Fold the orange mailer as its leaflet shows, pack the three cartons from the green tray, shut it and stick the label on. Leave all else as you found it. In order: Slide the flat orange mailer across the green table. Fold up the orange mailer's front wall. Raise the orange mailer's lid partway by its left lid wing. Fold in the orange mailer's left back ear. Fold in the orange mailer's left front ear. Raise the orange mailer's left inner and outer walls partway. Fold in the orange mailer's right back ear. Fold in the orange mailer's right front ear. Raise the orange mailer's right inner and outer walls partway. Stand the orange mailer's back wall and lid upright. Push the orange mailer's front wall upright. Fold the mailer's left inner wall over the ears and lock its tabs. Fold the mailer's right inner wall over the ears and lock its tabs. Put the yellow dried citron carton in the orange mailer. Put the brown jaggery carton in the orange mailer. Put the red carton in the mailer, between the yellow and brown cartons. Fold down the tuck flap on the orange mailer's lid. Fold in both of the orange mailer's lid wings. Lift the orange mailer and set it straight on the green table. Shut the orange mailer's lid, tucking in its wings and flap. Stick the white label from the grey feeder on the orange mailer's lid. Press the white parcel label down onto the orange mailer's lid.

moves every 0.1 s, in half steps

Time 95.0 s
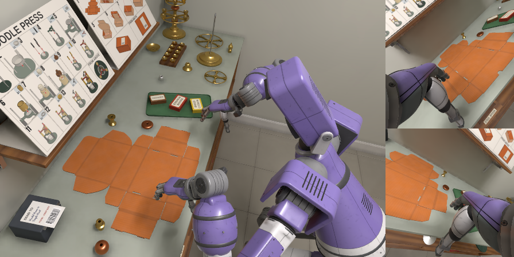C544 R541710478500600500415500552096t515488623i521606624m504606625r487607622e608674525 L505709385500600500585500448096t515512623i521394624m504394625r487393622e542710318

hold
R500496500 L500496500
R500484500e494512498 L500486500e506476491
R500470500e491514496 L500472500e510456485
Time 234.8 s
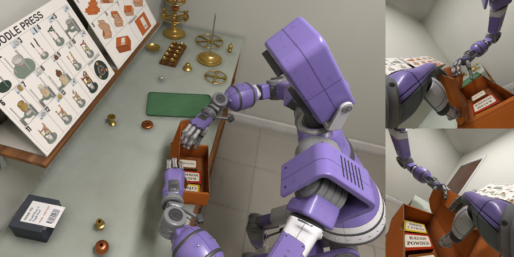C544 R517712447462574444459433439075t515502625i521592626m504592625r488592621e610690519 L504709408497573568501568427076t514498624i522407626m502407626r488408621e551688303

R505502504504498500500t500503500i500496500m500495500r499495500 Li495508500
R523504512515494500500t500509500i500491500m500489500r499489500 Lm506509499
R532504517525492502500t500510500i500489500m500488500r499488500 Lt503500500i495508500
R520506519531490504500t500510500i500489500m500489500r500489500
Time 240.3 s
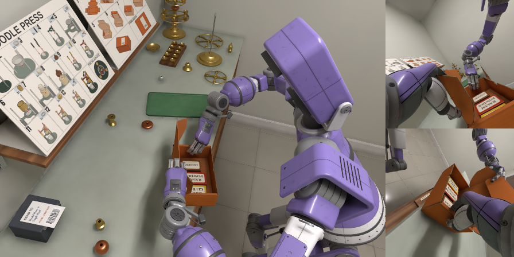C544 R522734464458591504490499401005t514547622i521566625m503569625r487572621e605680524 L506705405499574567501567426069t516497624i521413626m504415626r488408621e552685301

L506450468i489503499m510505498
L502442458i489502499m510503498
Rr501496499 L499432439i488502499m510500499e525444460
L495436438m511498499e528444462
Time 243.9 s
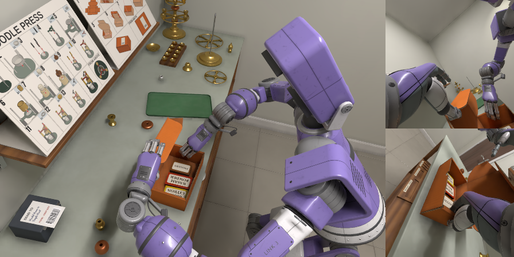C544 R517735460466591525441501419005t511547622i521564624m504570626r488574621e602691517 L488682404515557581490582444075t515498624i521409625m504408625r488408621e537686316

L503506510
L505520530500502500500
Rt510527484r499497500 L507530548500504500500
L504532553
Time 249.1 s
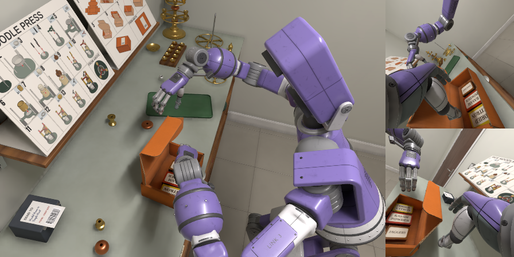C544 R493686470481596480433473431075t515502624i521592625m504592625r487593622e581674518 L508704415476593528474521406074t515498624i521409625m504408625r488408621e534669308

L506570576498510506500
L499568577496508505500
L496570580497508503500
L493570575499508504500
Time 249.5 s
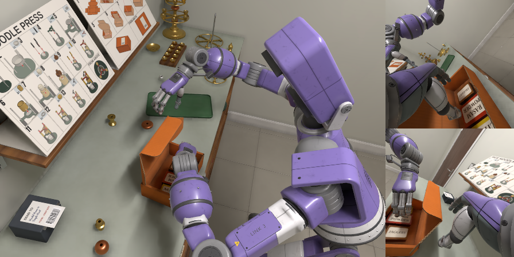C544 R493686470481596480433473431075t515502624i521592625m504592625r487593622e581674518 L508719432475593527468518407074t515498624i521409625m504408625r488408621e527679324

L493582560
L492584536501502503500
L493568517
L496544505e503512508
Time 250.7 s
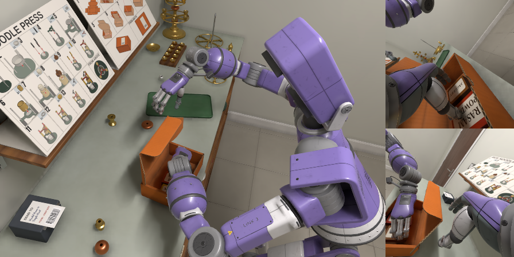C544 R493686470481596480433472431075t515502624i521592625m504592625r487593622e581674518 L504735442473593527466517408077t516500625i521409625m504408625r488408621e526688336

L483506510
L485504509t501498500
L490492498t500497500
L496480483
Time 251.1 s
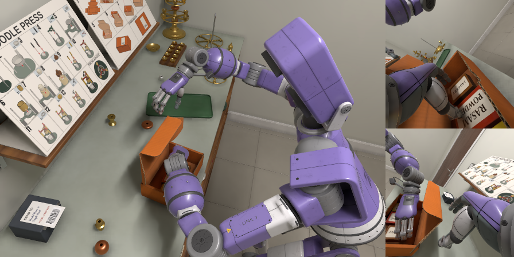C544 R493686470481596480433473431075t515502624i521592625m504592625r487593622e581674518 L502734442474593527466517408075t516498625i521409625m504408625r488408621e526687338

L499484459
L503496434t499500500
L503502424
L502504430
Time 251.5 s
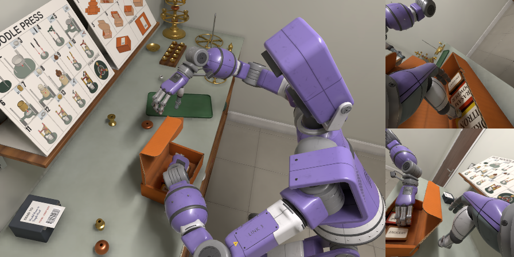C544 R493686470481596480433472431075t515502624i521592625m504592625r487593622e581674518 L502733428474592528466518408075t515498625i521409625m504408625r488408621e529685326

L502502458
hold
L498500499
hold
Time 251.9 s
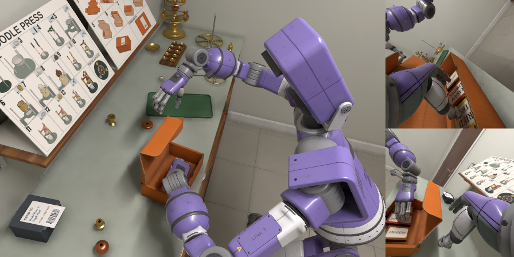C544 R493686470481596480433472431075t515502624i521592625m504592625r487593622e581674518 L503734425474592528466518408075t515498625i521409625m504408625r488408621e531685322

Lt500503500i500497500m500497500r500497500
L501500503497500501500t500509500i500491500m500491500r500491500
L501502507495500502500t500513499i500490500m500487501r500489500
L501502509t500510498i499493499m500489500r500493500
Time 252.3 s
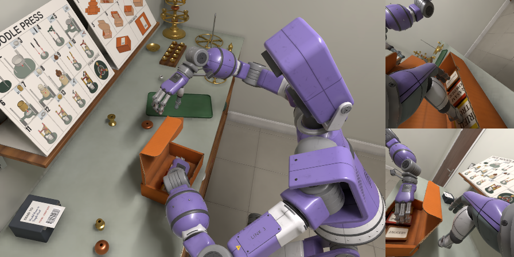C544 R493686470481596480433473431075t515502624i521592625m504592625r487593622e581674518 L503734426473593526465516407096t515509624i521398625m504397626r488398621e531684323

L501502507496500500500i500495499r500494500
L502502505495500502500i500496499r500496500
L501502507495500502500
L501502507
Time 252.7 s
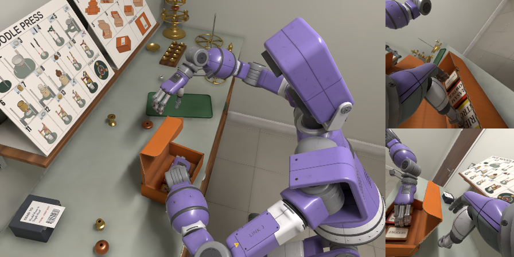C544 R493686470481596480433473431075t515502624i521592625m504592625r487593622e581674518 L503734427472593523465512407096t515512623i521394624m504393625r488393621e529684325

L501502507497500501500
L501502507495500502500
L501502507
L501506503497502501500
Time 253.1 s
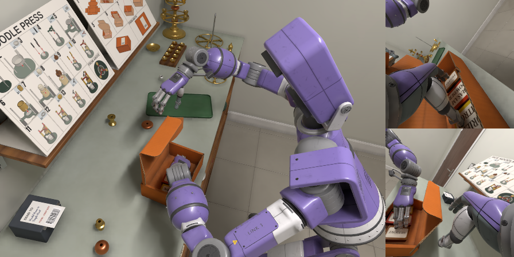C544 R493686470481596480433473431075t515502624i521592625m504592625r487593622e581674518 L503735428471594520465509407096t515512623i521394624m504393625r488393621e528685327

L500512500
L500514500
L499514502
L493508506
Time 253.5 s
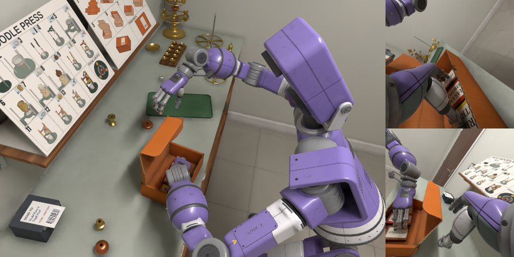C544 R493686470481596480433472431075t515502624i521592625m504592625r487593622e581674518 L503737429471594520464509407096t515513622i521394624m504393625r488393621e529686328

L488502513
L485502516e491496518
L485502516t500498501
L483502515
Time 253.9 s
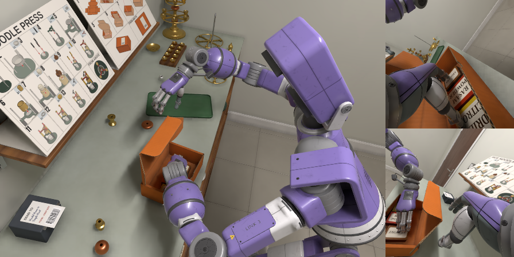C544 R493686470481596480433473431075t515502624i521592625m504592625r487593622e581674518 L500737432471594520464508407096t515514622i521394624m504393625r488393621e527685331

L486500514t500497501
L490500509
Lt500497501
hold
hold
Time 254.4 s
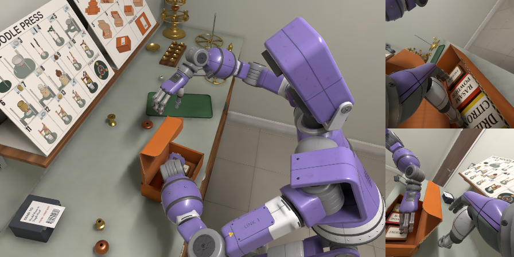C544 R493686470481596480433473431075t515502624i521592625m504592625r487593622e581674518 L498737433471594520464508407096t515513623i521394624m504393625r488393621e526685333

L500504500503500499500t500497501
L500506500505500498500
L496506505t501497501
L490506509
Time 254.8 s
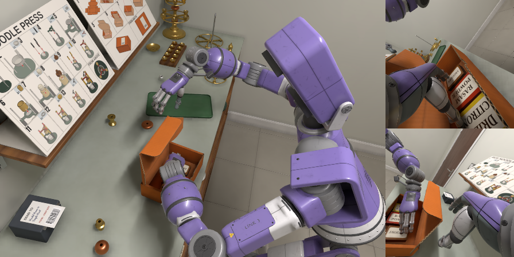C544 R493686470481596480433472431075t515502624i521592625m504592625r487593622e581674518 L498737434471593521465510407096t515514622i521394624m504393625r488393621e526686333

L487506512
L487506512t501494502
L488506513
L489506511t500493502
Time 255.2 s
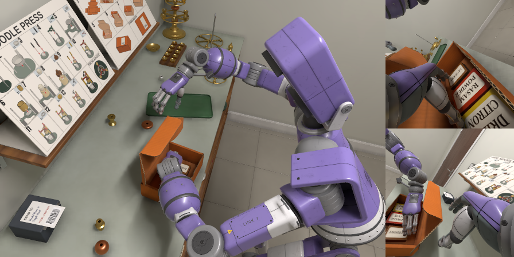C544 R493686470481596480433473431075t515502624i521592625m504592625r487593622e581674518 L496737436471594521465510407096t515515622i521394624m504393625r488393621e525686337

L493506508t500492502
hold
hold
Lt501499500
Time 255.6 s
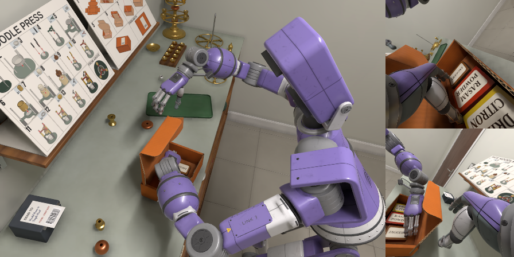C544 R493686470481596480433473431075t515502624i521592625m504592625r487593622e581674518 L495738437472593521465511407096t515508624i521394624m504393625r488393621e525686338

Lt501500500
hold
Lt501501500
L503498499
Lt501500499
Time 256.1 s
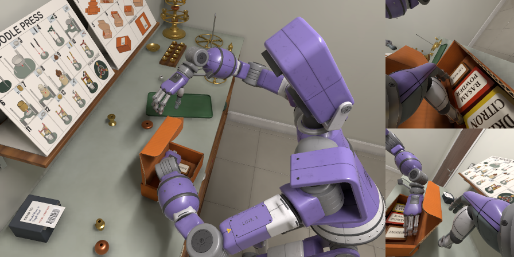C544 R493686470481596480433472431075t515502624i521592625m504592625r487593622e581674518 L495738437472593522464511407096t515509624i521394624m504393625r488393621e525686337

hold
Lt500501500
Lt500502500
Lt500502500
Lt500503500
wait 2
